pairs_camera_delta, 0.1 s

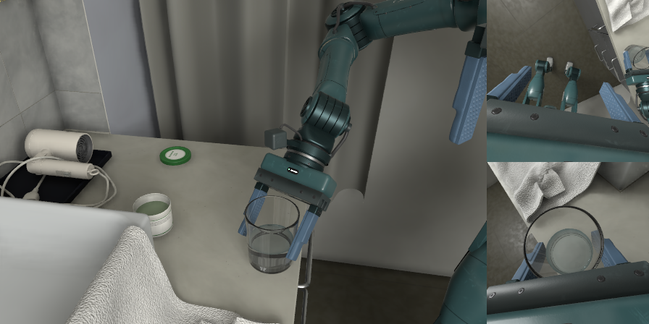R 38 116 621, -42 90 -10, -80 -32 51, 76. L 219 -3 307, 1 85 53, -56 -44 71, 110. Camera 484, -1 -85 -53

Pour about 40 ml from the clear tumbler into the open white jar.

R: position x=-17 y=-22 z=+6 rotation rx=+3.5 ry=+3.2 rz=+3.3 grip=-12 | L: position x=+0 y=+0 z=+0
